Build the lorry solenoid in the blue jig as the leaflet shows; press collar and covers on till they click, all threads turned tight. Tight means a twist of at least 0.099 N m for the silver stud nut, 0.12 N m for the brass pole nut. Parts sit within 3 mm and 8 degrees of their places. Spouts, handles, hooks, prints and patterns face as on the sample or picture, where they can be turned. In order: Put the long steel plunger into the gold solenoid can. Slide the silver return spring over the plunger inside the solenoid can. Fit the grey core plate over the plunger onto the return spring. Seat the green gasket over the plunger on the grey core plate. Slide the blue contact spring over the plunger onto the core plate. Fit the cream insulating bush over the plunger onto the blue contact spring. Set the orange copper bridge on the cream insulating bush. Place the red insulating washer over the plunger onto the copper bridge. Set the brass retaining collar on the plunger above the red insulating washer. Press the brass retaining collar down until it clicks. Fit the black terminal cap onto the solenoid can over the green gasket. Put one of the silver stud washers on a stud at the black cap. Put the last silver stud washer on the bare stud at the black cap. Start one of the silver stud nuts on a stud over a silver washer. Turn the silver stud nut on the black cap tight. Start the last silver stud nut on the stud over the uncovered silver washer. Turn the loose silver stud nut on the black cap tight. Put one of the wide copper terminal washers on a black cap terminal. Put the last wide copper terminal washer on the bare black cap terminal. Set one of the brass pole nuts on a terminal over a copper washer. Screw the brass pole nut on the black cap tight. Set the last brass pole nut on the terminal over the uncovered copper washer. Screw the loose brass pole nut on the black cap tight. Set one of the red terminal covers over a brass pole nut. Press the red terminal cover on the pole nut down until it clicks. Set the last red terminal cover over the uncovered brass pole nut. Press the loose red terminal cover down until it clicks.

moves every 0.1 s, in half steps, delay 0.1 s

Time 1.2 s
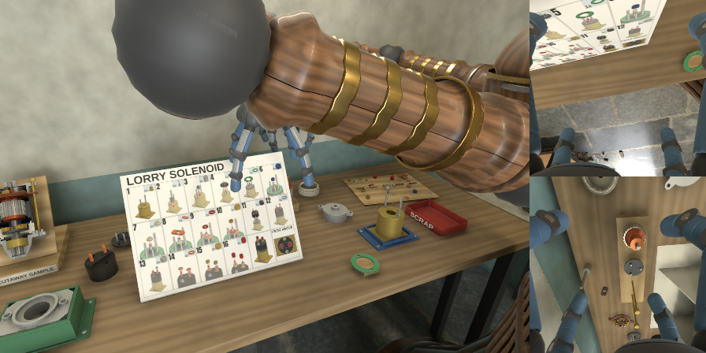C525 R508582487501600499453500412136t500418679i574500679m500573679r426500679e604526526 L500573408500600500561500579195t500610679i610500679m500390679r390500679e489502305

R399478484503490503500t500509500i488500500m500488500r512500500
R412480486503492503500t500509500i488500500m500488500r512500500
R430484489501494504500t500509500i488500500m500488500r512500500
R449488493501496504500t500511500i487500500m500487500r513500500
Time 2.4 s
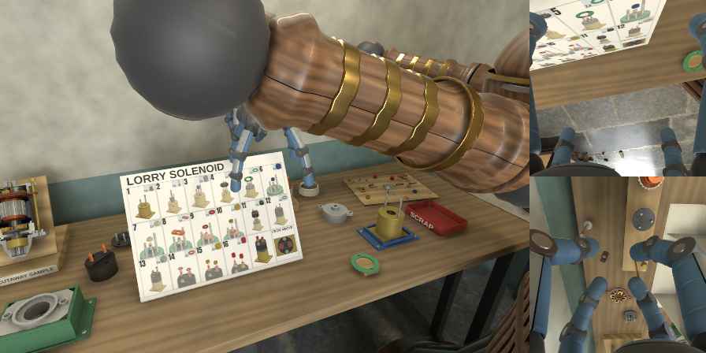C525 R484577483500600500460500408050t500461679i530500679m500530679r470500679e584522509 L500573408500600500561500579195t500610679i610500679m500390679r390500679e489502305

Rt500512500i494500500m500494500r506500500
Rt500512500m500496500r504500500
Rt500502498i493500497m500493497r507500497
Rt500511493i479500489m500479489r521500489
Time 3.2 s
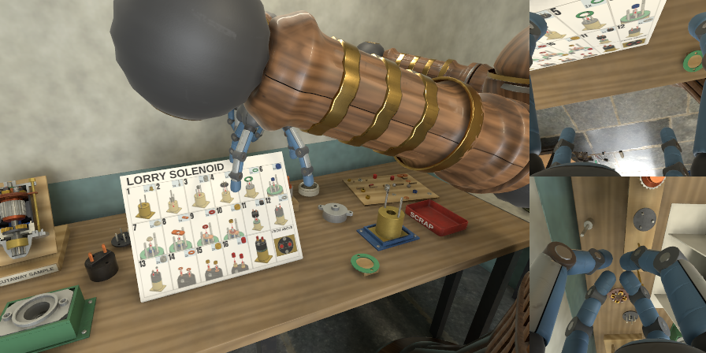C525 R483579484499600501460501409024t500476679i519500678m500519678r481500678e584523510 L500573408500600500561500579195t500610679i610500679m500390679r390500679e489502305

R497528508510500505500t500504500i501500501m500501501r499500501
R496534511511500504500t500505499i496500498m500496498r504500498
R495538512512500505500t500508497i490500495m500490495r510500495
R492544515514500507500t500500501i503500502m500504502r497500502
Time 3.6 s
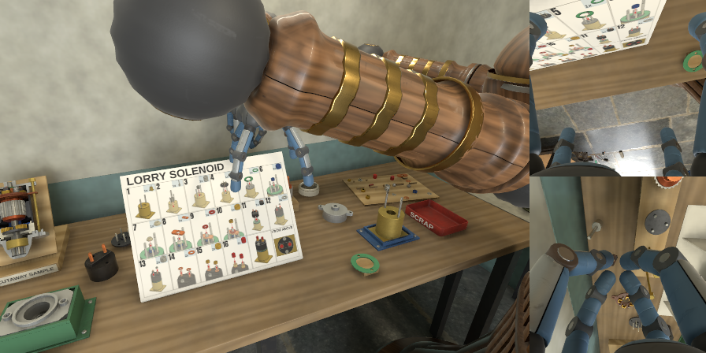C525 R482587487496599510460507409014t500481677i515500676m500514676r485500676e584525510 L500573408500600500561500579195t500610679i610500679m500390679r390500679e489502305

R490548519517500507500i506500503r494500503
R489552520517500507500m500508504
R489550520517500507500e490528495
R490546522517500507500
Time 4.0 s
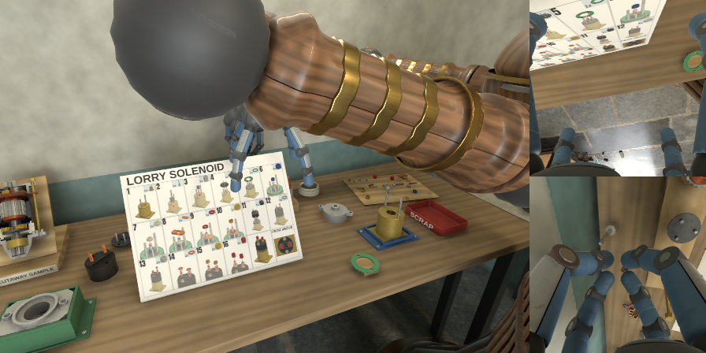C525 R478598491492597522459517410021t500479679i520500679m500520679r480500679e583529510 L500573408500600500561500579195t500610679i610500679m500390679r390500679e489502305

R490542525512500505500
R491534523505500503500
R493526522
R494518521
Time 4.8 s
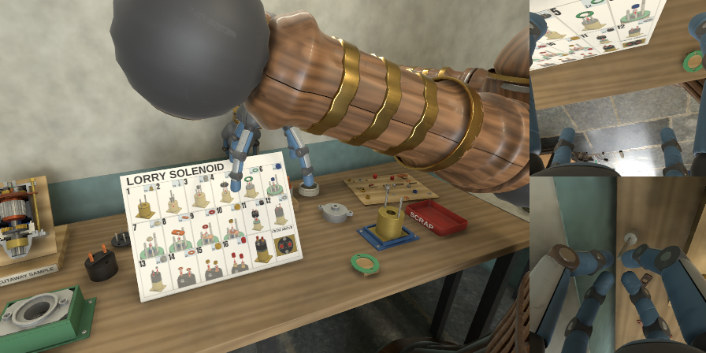C525 R474609500490596527459520411021t500479679i520500679m500520679r480500679e582535509 L500573408500600500561500579195t500610679i610500679m500390679r390500679e489502305

R504500502
hold
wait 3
R504496499
R506496500
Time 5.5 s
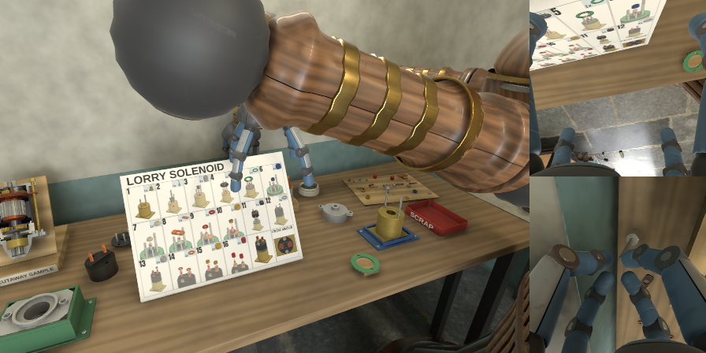C525 R474609500490596527458521411021t500479679i520500679m500520679r480500679e582535509 L500573408500600500561500579195t500610679i610500679m500390679r390500679e489502305

hold
hold
hold
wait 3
R504510502
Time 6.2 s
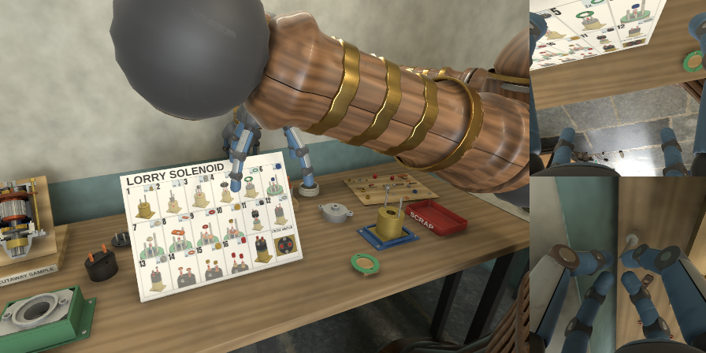C525 R474609500490596527458521411021t500479679i520500679m500520679r480500679e583535510 L500573408500600500561500579195t500610679i610500679m500390679r390500679e489502305

R504524505
R504532505
R503532503
R503526500
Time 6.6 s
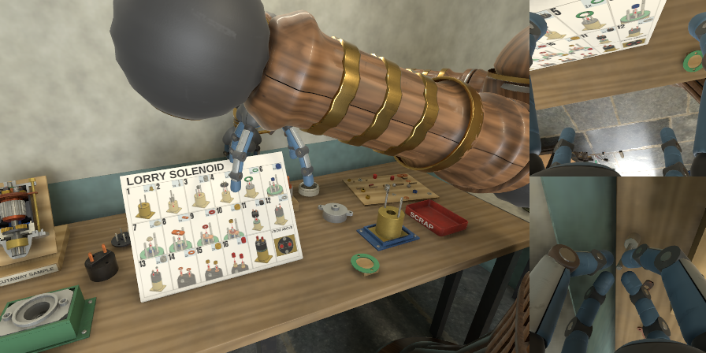C525 R475615501490596527458521411021t500479679i520500679m500520679r480500679e583538510 L500573408500600500561500579195t500610679i610500679m500390679r390500679e489502305

R504516499
R504508499
R503504500
R503502500
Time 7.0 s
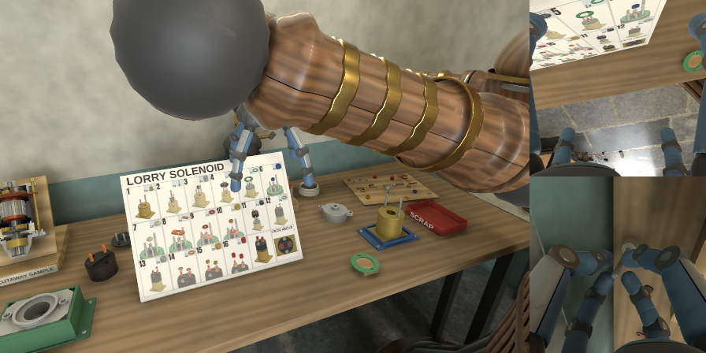C525 R475618501490596527458521411021t500479679i520500679m500520679r480500679e583539510 L500573408500600500561500579195t500610679i610500679m500390679r390500679e489502305

hold
Rt500503500i497500500m500497500r502500500
Rt500505500i495500500m500495500r505500500
Rt500506500m500495500
Rt500506500i495500500m500494500r505500500
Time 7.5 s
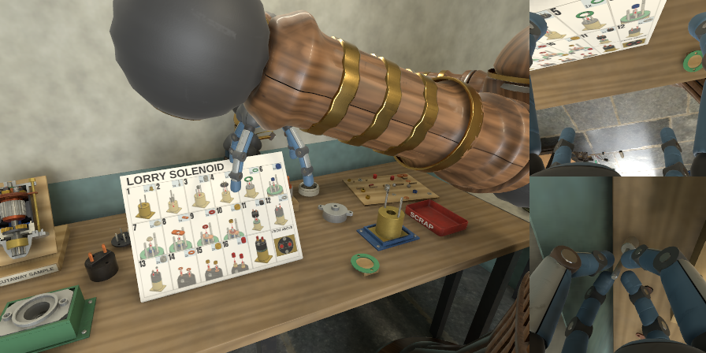C525 R475618501490596527458521411015t500483679i518500679m500517679r482500679e583540510 L500573408500600500561500579195t500610679i610500679m500390679r390500679e489502305

Rt500506500i495500500m500494500r505500500
Rt500506500i495500500m500494500r505500500
Rt500506500i494500500m500498500r505500500
Rt500500499i494500500m500499499r506500500
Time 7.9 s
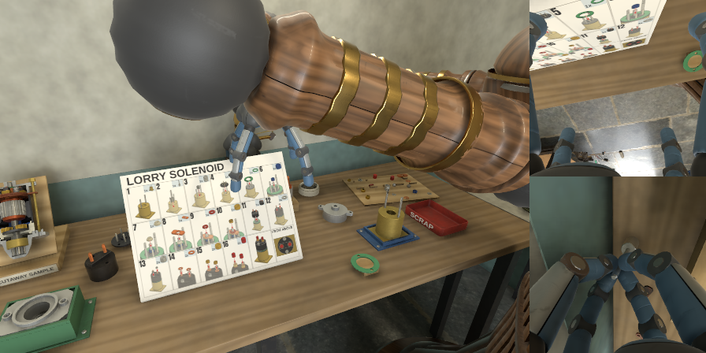C525 R475618501489596527458521411005t500488680i513500680m500513680r486500680e583539510 L500573408500600500561500579195t500610679i610500679m500390679r390500679e489502305

Rt500502498i497500499m500496498r503500499
Rt500509495i490500493m500487493r511500493
Rt500516492i483500488m500479488r519500487
Rt500519489i477500484m500475484r524500483
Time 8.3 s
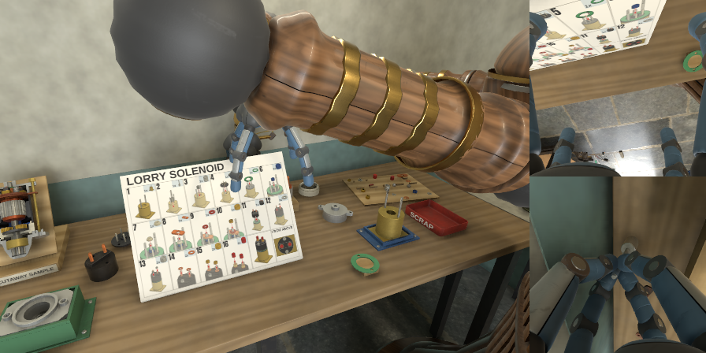C525 R475618501490596527458521411003t500489680i511500679m500512680r488500680e583540510 L500573408500600500561500579195t500610679i610500679m500390679r390500679e489502305

Rm500475484
R503492500t500517490r523500485
R503486500
R503478497
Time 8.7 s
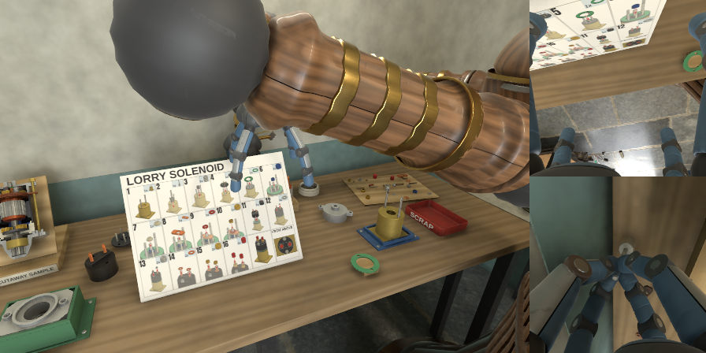C525 R475618501490596527458521411002t500490679i510500679m500512680r489500679e583539510 L500573408500600500561500579195t500610679i610500679m500390679r390500679e489502305

R506470492
R508464488
R508464485
R508476491
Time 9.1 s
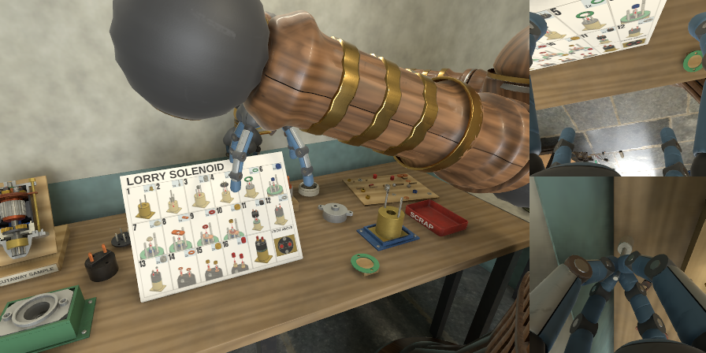C525 R475612499489596527458521411002t500491679i510500679m500512680r489500679e583535510 L500573408500600500561500579195t500610679i610500679m500390679r390500679e489502305

R506490498
Ri478501486
hold
hold
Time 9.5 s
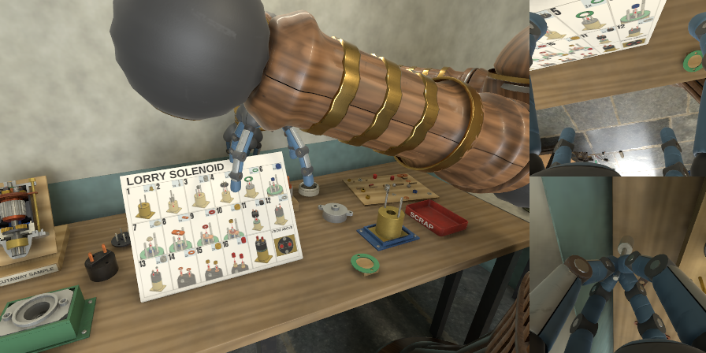C525 R476610498489596527458521411002t500491679i510500679m500512680r489501679e583535510 L500573408500600500561500579195t500610679i610500679m500390679r390500679e489502305

R503490500e495500494 L503490500e498498504
R503478500e495486494 L503478500e498484504
R503464500e495472494 L504466499e497472505
R503452500e495464494 L504454499e497464505
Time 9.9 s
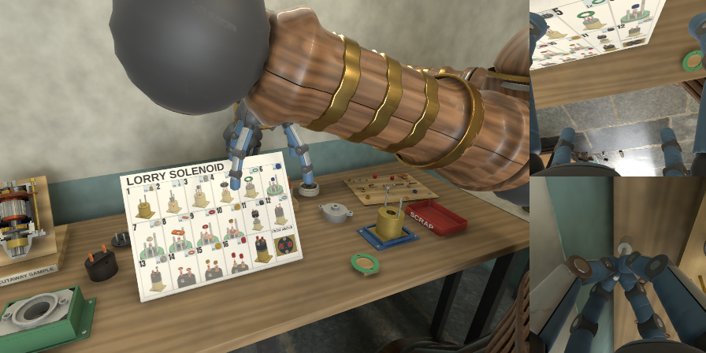C525 R476607498490596527458521411002t500491679i510500679m500512680r489501679e583531510 L500570408500600500561500579195t500610679i610500679m500390679r390500679e490498304

R504448499e495460494 L503448500e497460505
R503448500e495458494 L503450500e497458505
R503450500e495460494 L504452502e497458505
R503456500e495462494 L504456502e497462505
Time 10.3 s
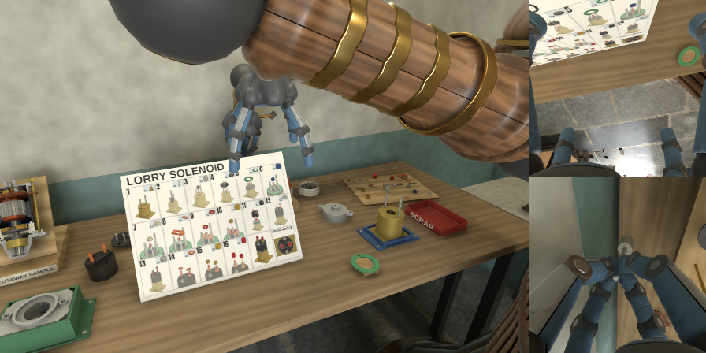C525 R476596498490596527458521411002t500491679i510500679m500512680r489501679e583521510 L500559408500600500561500579195t500610679i610500679m500390679r390500679e490488304

R503460500e495466494 L503462500e497466505
R503460500e495466494 L503462500e497466505
R503458500e495466494 L503460500e497466505
R504462499e495468494 L504462499e497468505
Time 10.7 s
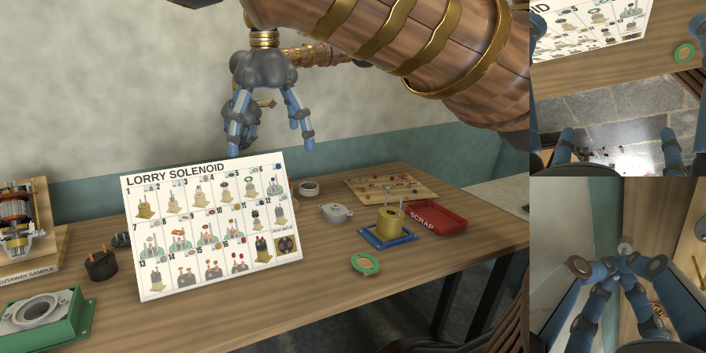C525 R476588498490596527458521411002t500491679i510500679m500512680r489501679e583512510 L500551408500600500561500579195t500610679i610500679m500390679r390500679e490479305

R504464499e495470494 L504464499e495470504
R503460500e495468494 L504462502e495466507
R503458500e495464494 L504460502e495464507
R503462500e495466494 L503462500e497466505
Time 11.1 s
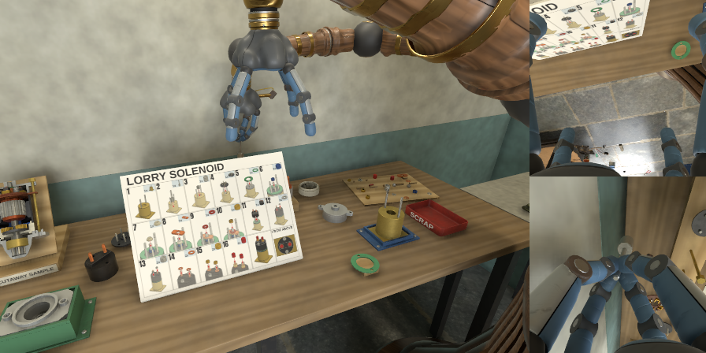C525 R475580498490596527458521411002t500491679i510500679m500512680r489501679e583504510 L500543408500600500561500579195t500610679i610500679m500390679r390500679e490471305

R504470502e493474495 L504472499e494472505
R506484500e493488495 L503484500e494484505
R504494499
hold
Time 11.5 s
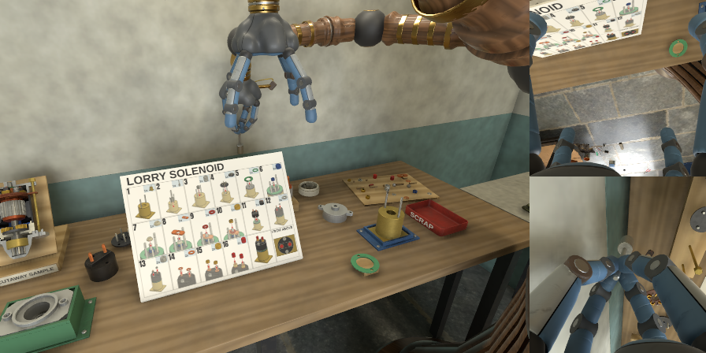C525 R476575498490596527458521411002t500491679i510500679m500512680r489501679e583500510 L500538408500600500561500579195t500610679i610500679m500390679r390500679e489467305

hold
hold
R513496481t500516490i478502486m499475484r523498485 L492500488500498500500t500499500i499500500m500501500r501500500
R521494460 L478504477t500493500i493500500m500507500r507500500
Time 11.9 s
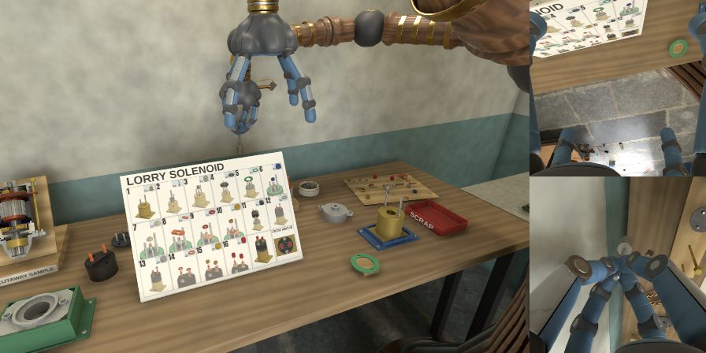C525 R476575498490596527458521411002t500491679i510500679m500512680r489501679e583500510 L499538408500600500561500579195t500610679i610500679m500390679r390500679e490467304

R530494440500492500500 L461508465500496500500t500488500i488500500m500512500r512500500
R539494426499480498500 L448510452500494500500t500489500i488500500m500511500r512500500
R552494423496462498500 L436512444498492501500t500492500i489500500m500511500r511500500
R561494426496448498500 L428514438500492503500t500495500i489500500m500511500r511500500
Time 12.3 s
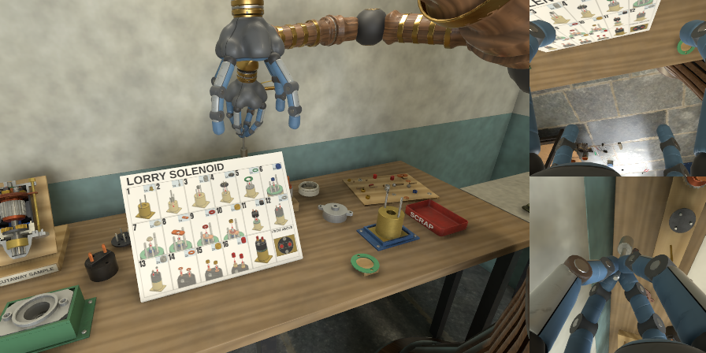C525 R482575484487596526468521407002t500491679i510501679m500512680r489500679e587499513 L489541399501600500559499581175t500597679i597500679m500403679r403500679e492471294

R570496434495440497500 L424516436501492502500t500495500i489500500m500511500r511500500
R577496439496440495500 L421516433498492501500t500494500i489500500m500511500r511500500
R579496445496440495500 L421516433498490501500t500493500i489500500m500511500r511500500
R584498451495440494500 L421516433500490503500t500492500i489500500m500511500r511500500
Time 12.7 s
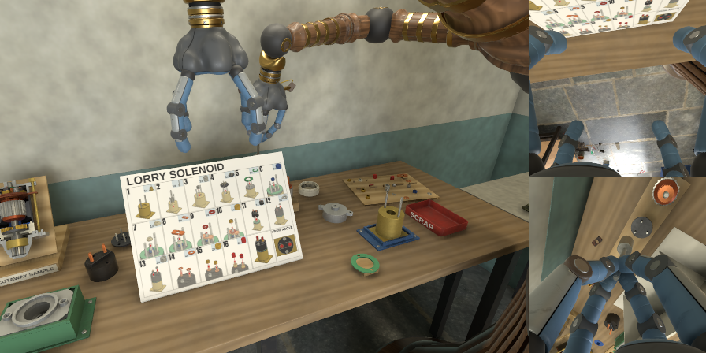C525 R497574469479596516511519402002t500491679i510501679m500512680r489500679e596498522 L471544385501600500553499585155t500590679i584500679m500416679r416500679e496476282

R588500458496440493500 L420518432500490503500t500492500i489500500m500511500r512500500
R592498463498438494500 L420516432498492501500t500491500i488500500m500511500r512500500
R593498467498438494500 L421514433498492501500t500491500i488500500m500512500r512500500
R593498470498440494500 L421516433498490501500t500491500i488500500m500512500r512500500
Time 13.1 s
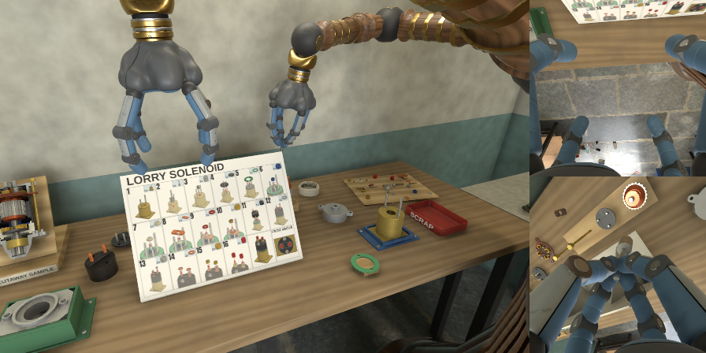C525 R516574459478597505554516417002t500491679i510501679m500512680r489500679e608498529 L453549370501600500547499588132t500580679i571500679m500429679r430500679e499481275

R593500470499440493500 L421518433500490503500t500491500i488500500m500512500r512500500
R593500470499440493500 L421516433500492503500t500490500i488500500m500512500r512500500
R593500470499440496500 L420516432500492503500t500489500i494500500m500511500r505500500
R593500470499440498500 L420516435498492504500t500488500i494500500m500506500r506500500
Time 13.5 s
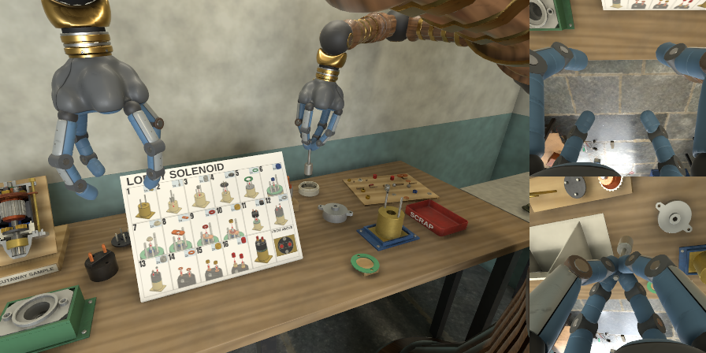C525 R536575452482598496585514449002t500491679i510501679m500512680r489500679e618498534 L435553355501600501541499591106t500568679i557500679m500443679r443500679e500485272

R594500469499440498500 L421514436497492503500t500488500i496500500m500504500
R593500470500440497500 L425514438498492501500t500499499i497500499m500502499r503500499
R583500473500446497500 L434512446500492503500t500491498i485500496m500515496r515500496
R571500475499454498500 L445510455500494503500t500497500i499500500m500501500r501500500
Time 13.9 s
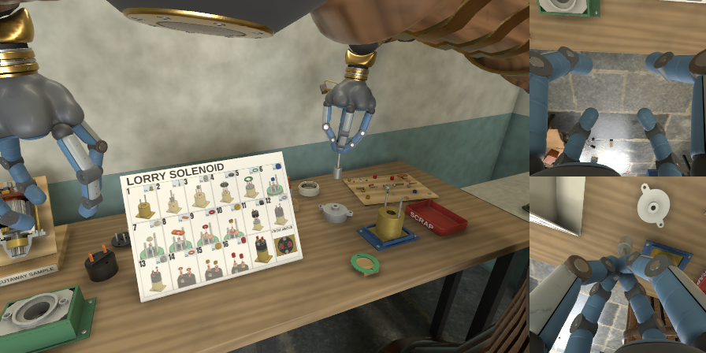C525 R555575445485598489599514490002t500491679i510501679m500512680r489500679e627499538 L418557340501600501536499593090t500558679i552500679m500448679r448500679e498489274

R555498481499464498500 L458506467498496504500m500498501
R538498489499474498500 L470504478498496504500t500498501
R522498494499486498500 L487500491t500498500
R509500498
